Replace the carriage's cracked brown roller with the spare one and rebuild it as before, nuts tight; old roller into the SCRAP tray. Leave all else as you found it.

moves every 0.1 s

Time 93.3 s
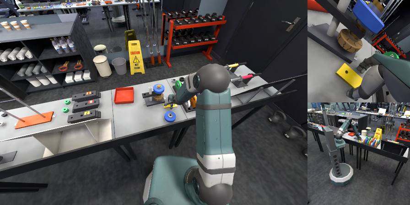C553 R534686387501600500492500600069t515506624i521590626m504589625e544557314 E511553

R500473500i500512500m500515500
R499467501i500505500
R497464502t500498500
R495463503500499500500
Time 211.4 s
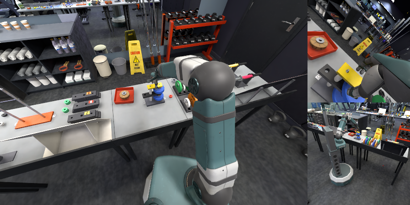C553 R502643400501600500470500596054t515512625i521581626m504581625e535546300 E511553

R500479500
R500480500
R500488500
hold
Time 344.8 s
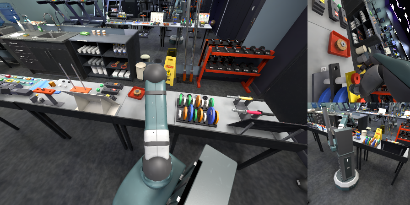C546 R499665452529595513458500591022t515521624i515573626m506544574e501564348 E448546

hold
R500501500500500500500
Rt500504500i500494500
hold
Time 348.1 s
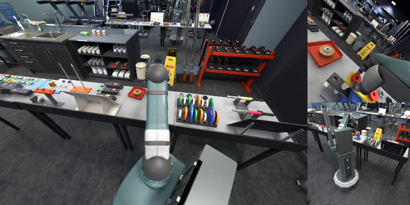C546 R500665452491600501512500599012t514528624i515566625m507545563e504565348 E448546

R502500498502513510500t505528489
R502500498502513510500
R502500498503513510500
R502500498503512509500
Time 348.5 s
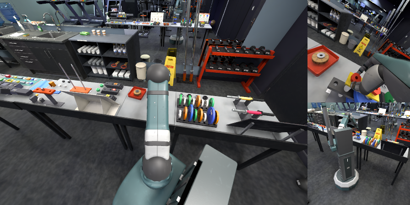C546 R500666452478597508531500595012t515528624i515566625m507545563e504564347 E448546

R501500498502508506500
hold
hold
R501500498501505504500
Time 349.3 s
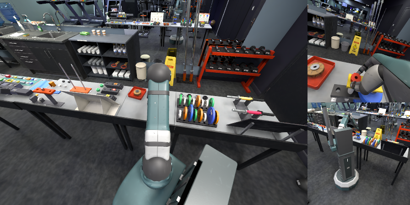C546 R500666451464591522551500586012t516528624i515566625m507545563e505562346 E448546

R501501497507512511500
R501501497506509510500
R501501497505507508500
R500501497506506507500
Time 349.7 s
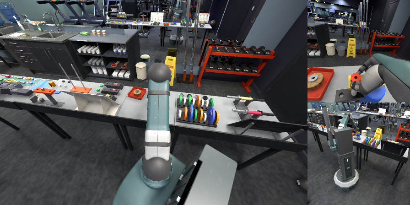C546 R500666451456582536563500578012t516528624i515566625m507545563e506562346 E448546

R500501498506505506500
R500500498503503504500
hold
hold
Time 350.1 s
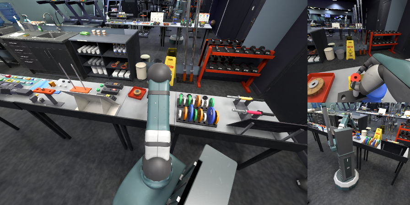C546 R500666451453577542567500574012t516528624i515565625m507545563e506562346 E448546

R499499499498498498500t502522493i504476492
R499498500496496496500t500507498i501492498
R499497500495494494500t500499500i500501500
R499497501494493493500t500497500i500503500
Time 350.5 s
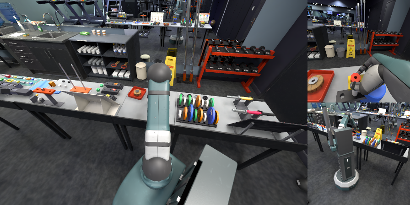C546 R500666451455582537564500577014t516527624i515567626m507545563e506562346 E448546

R498497501494493492500t500496500i500504500
R498497501495493493500t500489500i501510499m500499505
R499499501497495496500t500491500i501508499m500499506
Rt499495500i500504500m500500506
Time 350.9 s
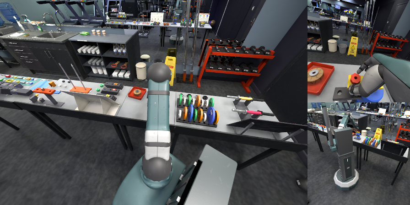C546 R500665451460588527556500583027t516518624i515576625m507544567e505562346 E448546

R500500500m499500506
R500499500500500500500m499500505
hold
R500501500499497497500m500500502
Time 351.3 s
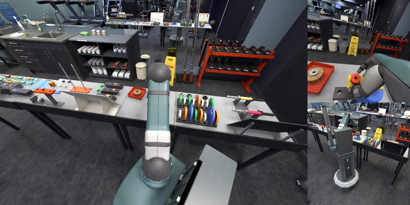C546 R500665451460588526556500583028t515517624i515576626m506544573e505562346 E448546

R499501501497494495500
R499501501496493494500
R499501501496493493500
R499500501496490492500
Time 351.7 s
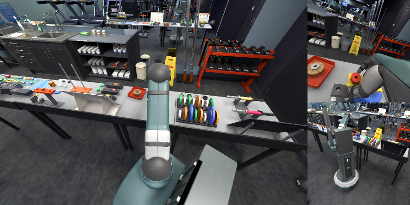C546 R500666451466592518548500588028t515517624i515576626m506544574e505562346 E448546

R498499502495488490500
R498499502495486489500
R498499502496486489500
R498499501497486489500
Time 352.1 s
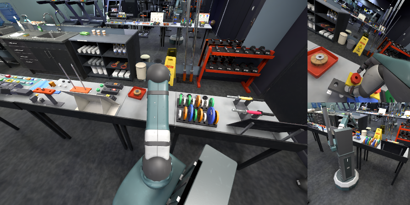C546 R500665452479597507530500595028t515517624i515576626m506544574e504564348 E448546

R498500501497486490500
R498500501498486490500
R498499501499486490500
R498499500499486490500
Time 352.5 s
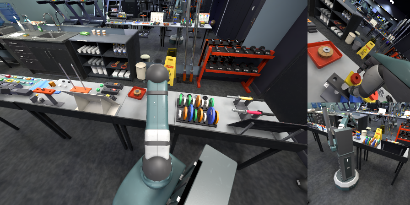C546 R500665452493600501510500600028t515517624i515576626m506544574e504565348 E448546

R498500500500486490500
R498500500500486491500
R498500500500487491500
R498500499501487490500
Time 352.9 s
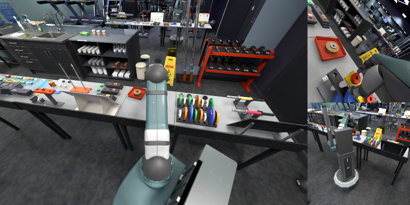C546 R499665452507600501489500599028t515517624i515576626m506544574e503565349 E448546

R498500499502486490500
R498500499503486490500
R498500499503486490500
R498500499503486490500
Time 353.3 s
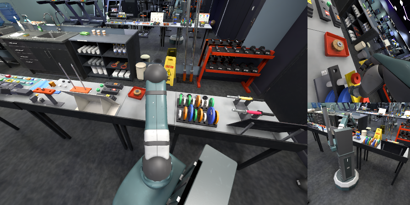C546 R499665452522597507469500595028t515517624i515576626m506544574e502564348 E448546

R498500499503487490500
R498500499503492494500
hold
hold
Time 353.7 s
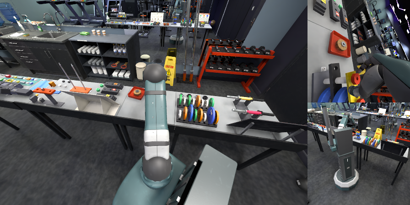C546 R499665451529595514458500591028t515517624i515576626m506544574e501564347 E448546

Rt500505500i500494500
hold
Ri500494500
Rt500504500i500494500
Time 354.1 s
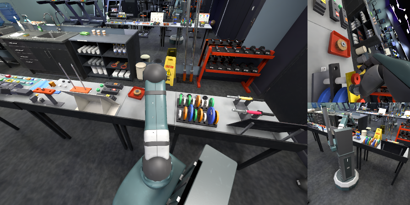C546 R499665451529595514458500591021t515521624i515571626m506544574e501564347 E448546

Ri500494500
Rt500503500i500499499
Rt500503500i500500499
Rt500504500
Rt500504500
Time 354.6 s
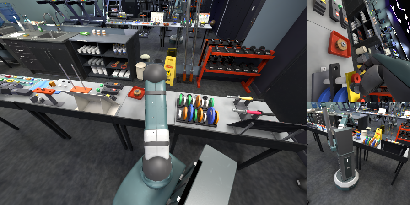C546 R499665451529595514458500591016t515526624i515570625m506544574e501564347 E448546

Rt501504499i501494499
R500500500t501515496i502483496m500500497
Rt502526491i504473491
Rt503528489i505471489m500500497
Rt503529489i505471489m500500497
Rt503526491i498476491m500500497
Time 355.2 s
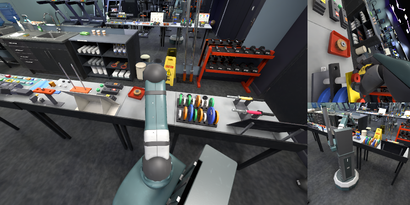C546 R499665452529595514458499591007t512529623i531558623m506544570e501564347 E448546

Rt508529489i488481491m500500497
Rt512530488m500500497
R501500501t512530488m500500497
Rt507528489m500500497
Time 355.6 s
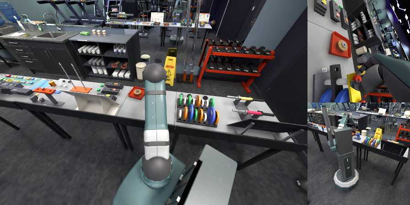C546 R498666451529595514458500591008t519531623i515564625m506544566e501564347 E448546

Rt502526490m500500497
R502499500t500524490m500501498
R500500500500500500500
Rt499524490i505474489m500501499
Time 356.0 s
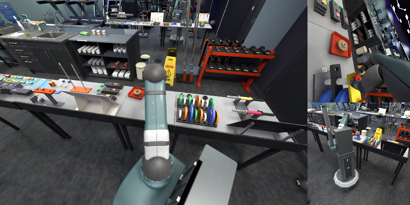C546 R498666451529595513457500590008t520532623i515565625m506545563e501564347 E448546

hold
hold
hold
hold
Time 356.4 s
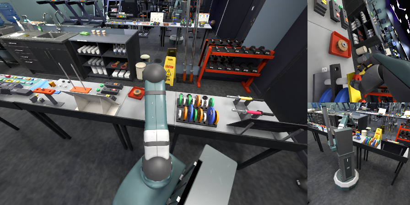C546 R498666451529595514458500591009t519531623i520564625m506545563e501564348 E448546

hold
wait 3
R500500500t500517495i499481493
R502499501t500504499i499496499
R503499502t500499500i501501500
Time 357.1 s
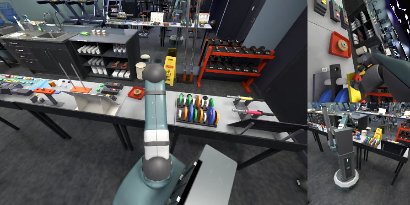C546 R498666451529595514458500591010t519530624i519564625m506545563e501564347 E448546

R503499501t500497499i501503500
R503499501t499493500i501505500m500500501
Rt497492500i499508500m500499505
R501500500500500500500t497494501i496507500m500498507
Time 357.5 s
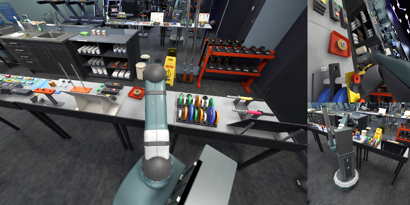C546 R499665452529595514458500591020t518523623i520571625m506545565e501564347 E448546

Rt497497501i496502500m500498508
Rt498500501i496499500m500500506
R499500500
Rm500500502
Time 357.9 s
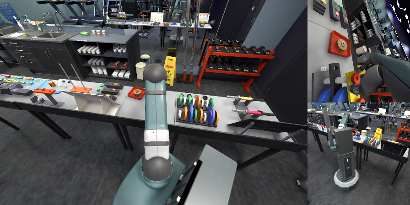C546 R499665452529595514458500591023t516521625i515573625m506544573e501564348 E448546

Rm500500501
Rm500500501
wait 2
Rt500506500i500496500
hold
Rt500505500i500496500
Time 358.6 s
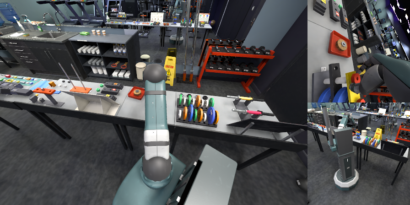C546 R499665452529595514458500591017t516525625i515570625m506543574e501564348 E448546

Rt499500500i500496500
Rt500502499i500499500
Rt501509498i501493499m500500498
Rt501511498i501492498m500500497
Rt501509498m500500497
Rt500509498i501492498m500500497
Rm500500497
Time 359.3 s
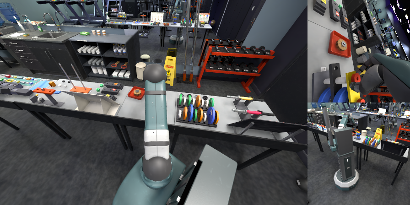C546 R499665451529595514458500591014t516527624i516568625m506543570e501564348 E448546

Rm500500497
Rm500500497
hold
Rm500500497
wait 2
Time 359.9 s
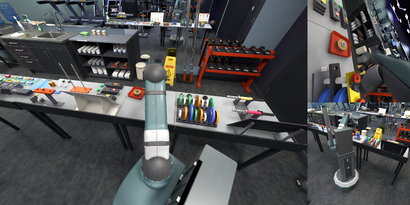C546 R499665452529595514458500591014t516527624i516568625m506544565e501564348 E448546

Rm500501498
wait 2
R501500501498506505500
R502499502497512509500
R502499502496514511500
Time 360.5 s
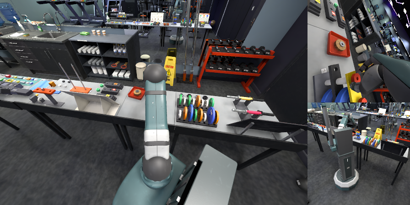C546 R499665452524597509466500594014t515527624i516568625m506545563e502564348 E448546

R502499502497515511500
R503500501498515511500t502511498i501491498
R503500501498515511500
R503500501498515510500t503512497i501490498
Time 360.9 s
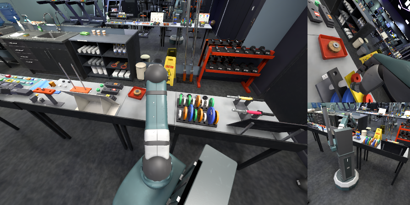C546 R499665452509600501487500599014t515527625i516568625m506545563e503565349 E448546

R502500500499514510500i501489498
R501500500500508506500t503513497
R501500500500503502500t503508498i500494498
Rt503509498i500493498
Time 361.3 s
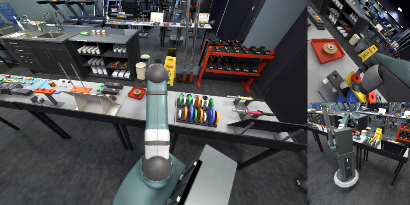C546 R499665452500600500500500600014t515527624i516567625m506545563e503565349 E448546

Rt503511497i500491497
R500500500500501500500t503516496i501487497
R501500500500505503500t504524492i503479493
R501500500501510507500t504529489i504474490
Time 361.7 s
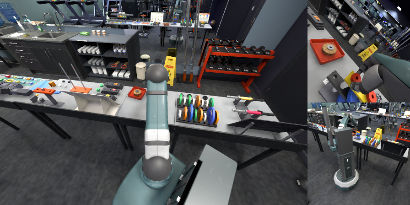C546 R499665452498600500503500600013t515528624i515567625m506545563e503565349 E448546

R502500500501512509500t504522493i503480494
R502500500501512509500t503514496i502488497m500501499
R502500499501512509500t503515496i502487497
R502500499502513509500t504518494i503484495
